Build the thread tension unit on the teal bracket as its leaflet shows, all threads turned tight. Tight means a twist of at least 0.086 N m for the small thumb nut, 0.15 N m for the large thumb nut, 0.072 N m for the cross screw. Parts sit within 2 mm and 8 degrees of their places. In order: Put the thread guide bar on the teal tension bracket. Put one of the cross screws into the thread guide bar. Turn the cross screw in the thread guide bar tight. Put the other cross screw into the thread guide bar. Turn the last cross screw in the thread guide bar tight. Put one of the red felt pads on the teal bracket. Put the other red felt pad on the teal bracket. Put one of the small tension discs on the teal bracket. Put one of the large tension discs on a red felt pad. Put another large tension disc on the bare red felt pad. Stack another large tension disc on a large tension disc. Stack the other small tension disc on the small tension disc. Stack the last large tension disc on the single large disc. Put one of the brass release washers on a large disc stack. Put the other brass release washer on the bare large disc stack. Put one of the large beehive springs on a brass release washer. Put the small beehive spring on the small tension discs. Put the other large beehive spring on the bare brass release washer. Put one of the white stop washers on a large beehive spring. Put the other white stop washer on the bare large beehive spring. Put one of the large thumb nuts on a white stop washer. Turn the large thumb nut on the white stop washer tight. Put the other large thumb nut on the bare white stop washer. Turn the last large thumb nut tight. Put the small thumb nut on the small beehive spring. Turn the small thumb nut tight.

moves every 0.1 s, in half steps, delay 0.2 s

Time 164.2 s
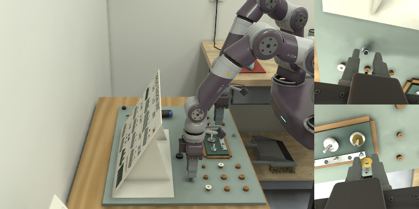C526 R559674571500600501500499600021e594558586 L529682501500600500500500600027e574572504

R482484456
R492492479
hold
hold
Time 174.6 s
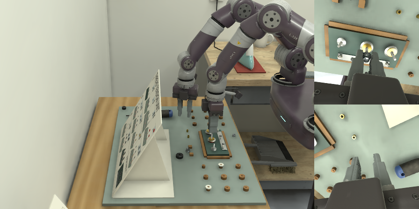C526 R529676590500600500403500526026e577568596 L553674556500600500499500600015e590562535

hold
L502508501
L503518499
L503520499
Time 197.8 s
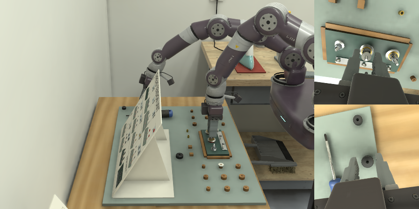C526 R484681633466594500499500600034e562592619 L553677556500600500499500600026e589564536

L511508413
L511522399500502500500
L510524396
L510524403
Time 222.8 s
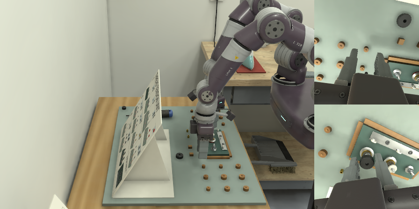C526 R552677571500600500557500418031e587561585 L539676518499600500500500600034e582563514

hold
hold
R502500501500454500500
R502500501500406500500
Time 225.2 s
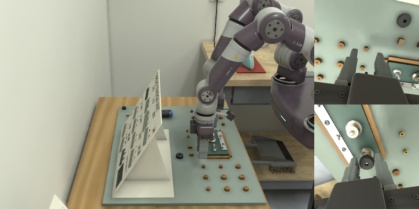C526 R552677571500600500400500501031e587561585 L539676518499600500500500600034e582563514

R503498499499388502500
R502498501502388501500
R502498501502386501500
R502500501500386500500
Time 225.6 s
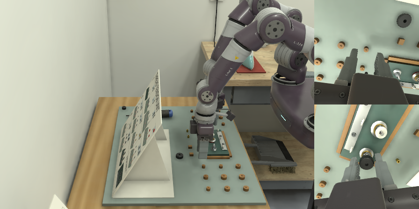C526 R552677571500600500425500434031e587561585 L539676518499600500500500600034e582563514

R502500501500388500500
R502498501500396500500
R503498499500434500500
hold
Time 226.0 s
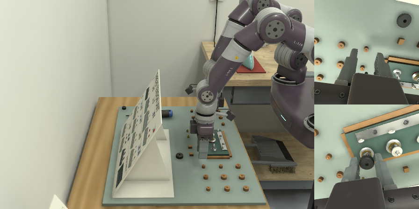C526 R552677571500600500498500400031e587561585 L539676518499600500500500600034e582563514

R502498501
R502498501500500500486
hold
hold
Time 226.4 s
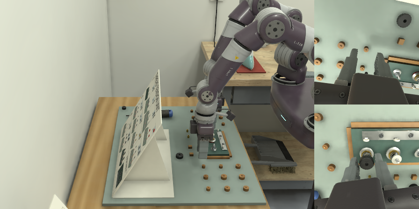C526 R552677571500600500518500402031e587561584 L539676518499600500500500600034e582563514

hold
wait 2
R502498501499546502490
R502498501499594502500
R502498501500612500500
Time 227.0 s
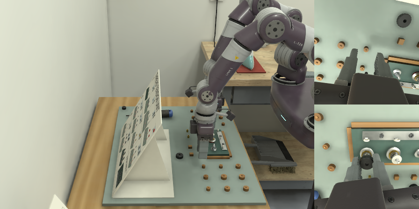C526 R552677571500600500515500401024e587561584 L539676518499600500500500600034e582563514

R502498501500612500500
R502498501500612500500
R502498501499614502500
R502498501499612502500
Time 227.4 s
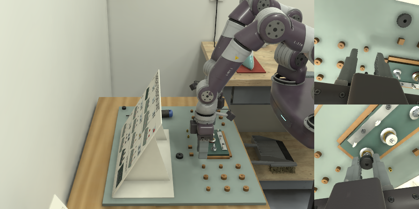C526 R552677571500600500438500421024e587561585 L539676518499600500500500600034e582563514

R502498501499612502500
R502498501500612500500
R502498501500614500500
R502498501499612502500
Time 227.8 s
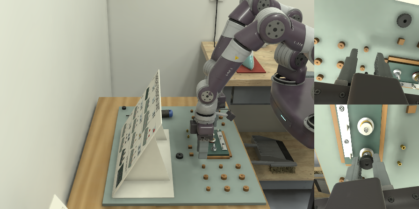C526 R552677571500600500400500493024e587561585 L539676518499600500500500600034e582563514

R502498501499612502500
R502498501500612500500
R502498501500612500500
R502498501499612502500
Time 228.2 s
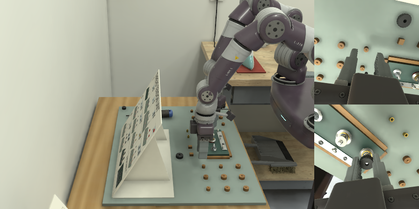C526 R552677571500600500436500577024e587561585 L539676518499600500500500600034e582563514

R502498501499614502500
R502498501500614500500
R502498501498612499500
R502498501497612501500
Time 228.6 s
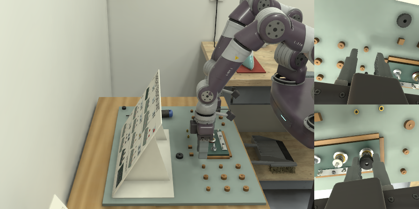C526 R552677571500600501504499600024e587561585 L539676518499600500500500600034e582563514

R502498501499614502500
R502498501499612502500
R502498501499612502500
R502498501499614502500
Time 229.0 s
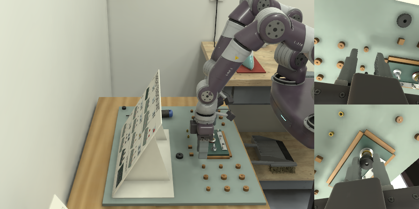C526 R552677571500600500577500564024e587561585 L539676518499600500500500600034e582563514

R502498501499614502500
R502498501499612502500
R502498501499612502500
R502498501500612500500
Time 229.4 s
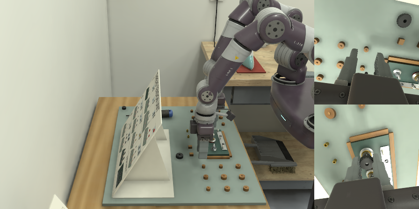C526 R552677571500600500599500486024e587561585 L539676518499600500500500600034e582563514

R502498501500606500510
R502498501500568500507
hold
hold
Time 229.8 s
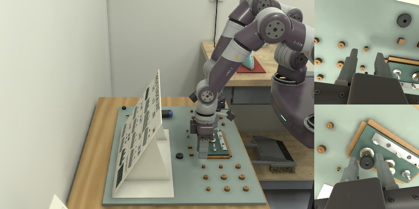C526 R552677571500600500558500419031e587561585 L539676518499600500500500600034e582563514

hold
hold
hold
R503500499500454500500
R503500499500408500500
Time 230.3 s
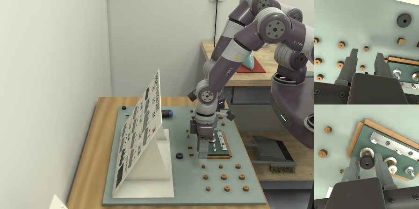C526 R552677571500600500558500418031e587561585 L539676518499600500500500600034e582563514

R502498501500388500500
R502498501500388500500
R500498500500388500500
R502498501500386500500
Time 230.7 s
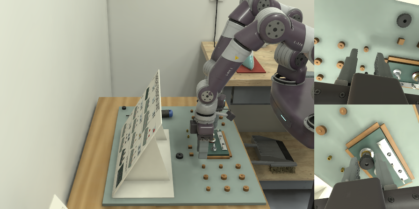C526 R552677571500600500595500469031e587561585 L539676518499600500500500600034e582563514

R502498501500386500500
R502498501500388500500
R502498501500388500500
R502498501500388500500
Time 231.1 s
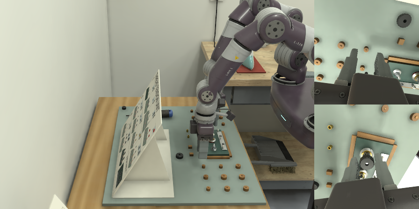C526 R552677571500600500587500550031e587561585 L539676518499600500500500600034e582563514

R503500499500388500500
R503500499500388500500
R502498501500386500500
R502498501500388500500
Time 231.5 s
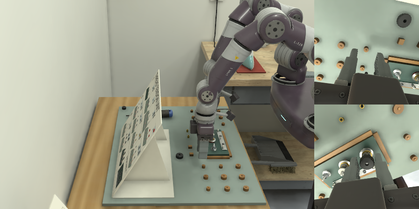C526 R552677571500600500521500598031e587561585 L539676518499600500500500600034e582563514

R502498501500388500500
R502498501502388501500
R502498501502386501500
R503500499500386500500
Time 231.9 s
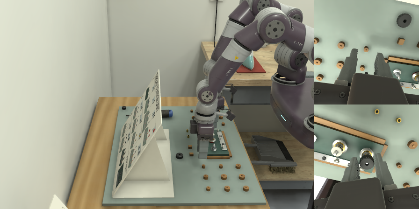C526 R552677571500600500442500581031e587561585 L539676518499600500500500600034e582563514

R502500501500388500500
R500498500500388500500
R502498501500388500500
R502498501502388501500
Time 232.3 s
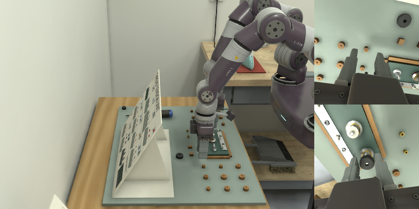C526 R552678571500600500401500511031e587561585 L539676518499600500500500600034e582563514

R502498501502388501500
R503498499500388500500
R503498499500388500500
R502498501500388500500
